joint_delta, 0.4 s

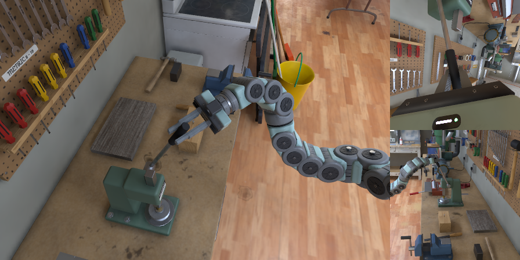R joints 52 21 -29 21 38 -32 -53, 782 53 476, 65 75 -12, -74 57 -36, 24. Torso joints 600. Base. Camera 633 458 1057, 14 -59 -79, -97 -24 1

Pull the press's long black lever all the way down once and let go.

R401443523575495437339476 B500500500
